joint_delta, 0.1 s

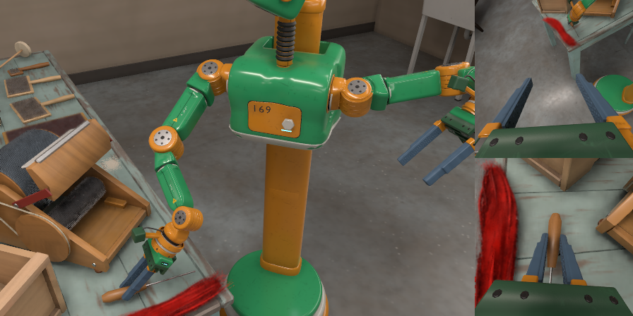R joints 61 19 -91 60 25 -76 -71, 507 -236 20, 46 -52 -72, -75 -66 0, 20. L joints 64 115 -45 92 -33 88 -74, 290 326 346, 47 -60 -65, -86 -48 -17, 80. Torso joints 655. Camera 1038 221 827, -78 -27 -56, -33 95 -1

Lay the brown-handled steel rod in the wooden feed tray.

R523551508602510447497480 L501501499501500500500500
